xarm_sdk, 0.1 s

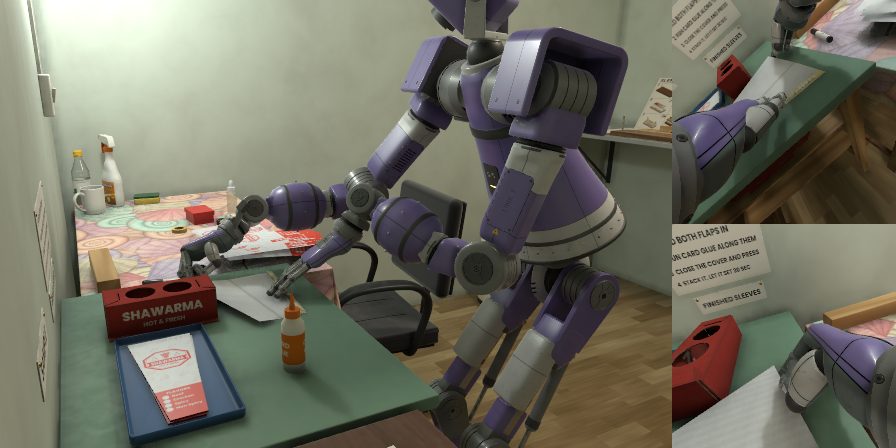R 655 -167 11, 24 67 -70, 95 -32 2, 0, tips 21 44 80, 17 47 124, 6 43 74, -10 40 67. L 393 -88 -11, -2 0 -100, -100 2 2, 31, tips 56 -104 74, 27 -143 97, 4 -156 99, -18 -145 97. Base. Camera 675 989 458, -27 -92 -27, -96 29 -1
right.set_servo_cartesian([655.4, -166.7, 10.7, 178.6, -45.2, 72.2])
right.set_gripper_position(0)
right.move_thumb(21.1, 43.7, 80.3)
right.move_index(17.4, 46.6, 124.1)
right.move_middle(5.9, 43.5, 74.4)
right.move_ring(-10.0, 40.0, 66.5)
left.set_servo_cartesian([393.4, -88.0, -11.1, 178.6, 0.2, -91.3])
left.set_gripper_position(273)
left.move_thumb(55.6, -103.8, 73.9)
left.move_index(26.6, -143.3, 97.0)
left.move_middle(3.9, -155.9, 98.8)
left.move_ring(-17.8, -144.6, 97.3)
base.move(0.0, 0.0, 0.0)

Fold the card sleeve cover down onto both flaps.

right.set_servo_cartesian([653.3, -163.7, 17.7, 178.9, -45.1, 72.0])
right.move_thumb(21.1, 43.9, 80.1)
right.move_index(17.4, 48.2, 125.0)
right.move_middle(6.0, 43.5, 74.6)
right.move_ring(-9.8, 39.7, 66.1)
left.set_servo_cartesian([393.4, -87.9, -12.4, 177.8, 0.2, -91.4])
left.set_gripper_position(256)
left.move_thumb(55.6, -103.8, 73.8)
left.move_index(26.6, -143.1, 96.8)
left.move_middle(4.5, -152.4, 103.4)
left.move_ring(-17.8, -144.7, 97.6)
base.move(-0.1, 0.1, 0.0)
